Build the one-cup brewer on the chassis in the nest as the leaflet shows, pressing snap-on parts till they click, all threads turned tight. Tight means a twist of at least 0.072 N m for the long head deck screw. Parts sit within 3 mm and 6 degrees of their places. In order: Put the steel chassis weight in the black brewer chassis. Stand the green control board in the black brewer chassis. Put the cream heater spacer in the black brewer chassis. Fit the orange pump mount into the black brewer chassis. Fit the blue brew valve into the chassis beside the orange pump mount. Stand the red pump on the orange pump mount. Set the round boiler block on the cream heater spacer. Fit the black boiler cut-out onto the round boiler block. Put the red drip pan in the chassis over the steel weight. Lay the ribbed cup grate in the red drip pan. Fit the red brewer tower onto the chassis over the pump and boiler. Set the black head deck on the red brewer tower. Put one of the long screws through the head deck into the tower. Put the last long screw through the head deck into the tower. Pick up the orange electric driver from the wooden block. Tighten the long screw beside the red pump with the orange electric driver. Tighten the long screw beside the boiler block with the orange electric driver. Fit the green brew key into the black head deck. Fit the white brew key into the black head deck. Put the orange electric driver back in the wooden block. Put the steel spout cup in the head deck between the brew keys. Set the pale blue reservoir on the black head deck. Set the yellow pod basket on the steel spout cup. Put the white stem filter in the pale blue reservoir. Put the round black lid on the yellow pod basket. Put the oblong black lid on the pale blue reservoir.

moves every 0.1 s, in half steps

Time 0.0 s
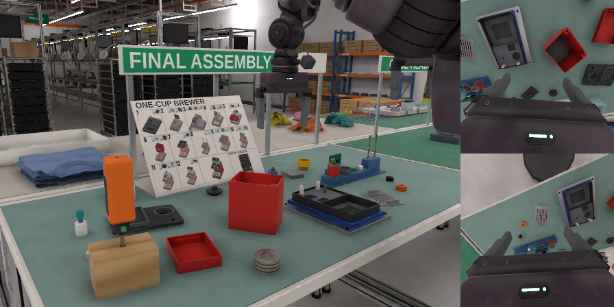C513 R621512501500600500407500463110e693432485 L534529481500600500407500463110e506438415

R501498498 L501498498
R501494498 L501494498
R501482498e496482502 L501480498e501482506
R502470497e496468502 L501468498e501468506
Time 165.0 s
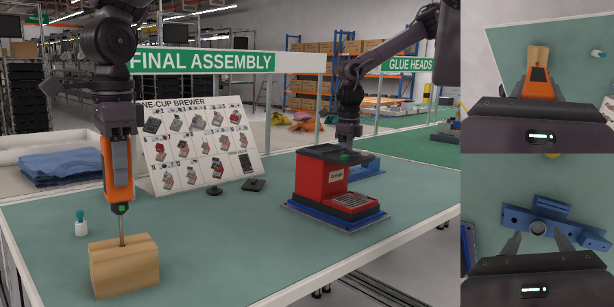C513 R597569554500600500553500585068e659457553 L456539399501600501454500589042e515444361

R504522500 L503512499
R506542501 L503528499e492524514
R503536502 L502536501e493534507
R502518501 L502532501e494524510
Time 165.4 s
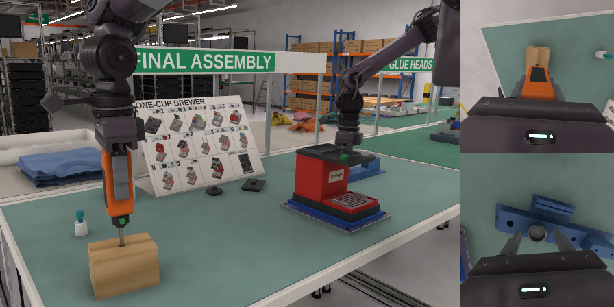C513 R597576554500600500553500585068e656460553 L456545399501600501454500589042e514448361

R503508499 L503522499
L504510500
hold
L503500499
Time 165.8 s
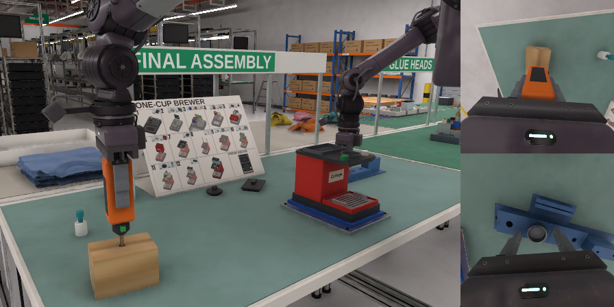C513 R597576554500600500553500585068e656461553 L456548399500600501454500589042e514449362

L503500499
R500498500
hold
hold
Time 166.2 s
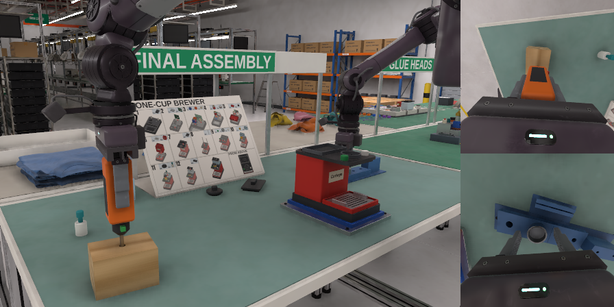C513 R597576554500600500553500585068e656461553 L456548399500600500454500589042e514449362

hold
R500498500
hold
hold
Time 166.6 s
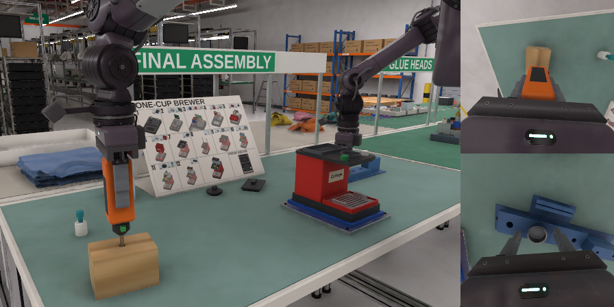C513 R597576554500600500553500585068e656461553 L456548399500600501454500589042e514449362

hold
hold
hold
hold
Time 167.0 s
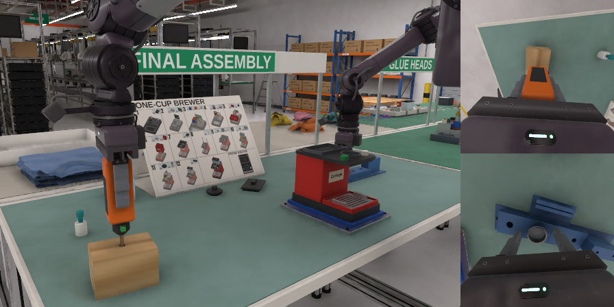C513 R597576554500600500553500585068e656461553 L456548399500600501454500589042e514449362

hold
hold
hold
hold
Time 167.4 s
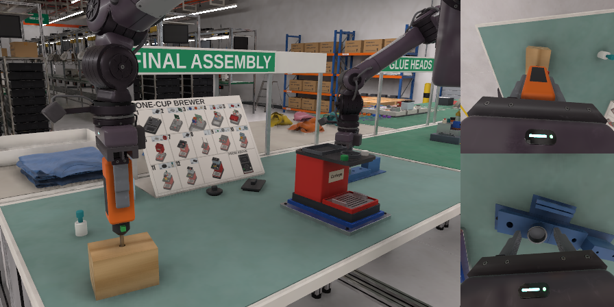C513 R597576554500600500553500585068e656461553 L456548399500600501454500589042e514449362

hold
hold
hold
hold
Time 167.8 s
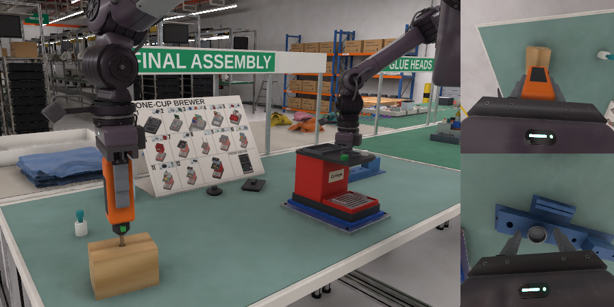C513 R597576554500600500553500585068e656461553 L456548399500600501454500589042e514449362

hold
hold
hold
hold
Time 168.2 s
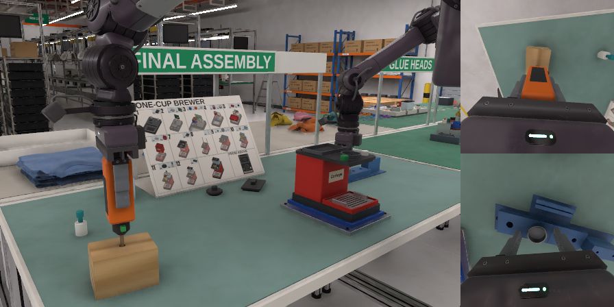C513 R597576554500600500553500585068e656461553 L456548399500600501454500589042e514449362

hold
hold
hold
hold
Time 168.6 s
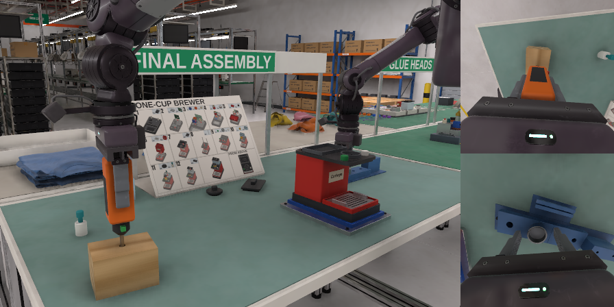C513 R597576554500600500553500585068e656460553 L456548399500600501454500589042e514449362

hold
hold
hold
hold
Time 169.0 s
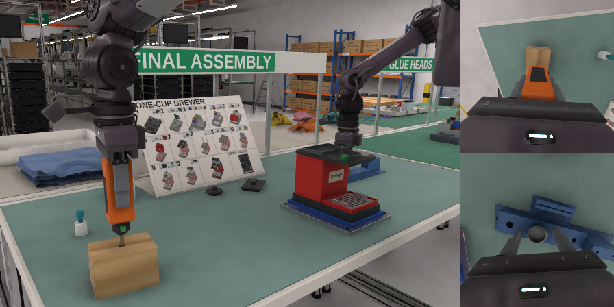C513 R597576554500600500553500585068e656460553 L456548399500600501454500589042e514449362

hold
L503498499
R503498499498500499464 L503500499500500500530
hold
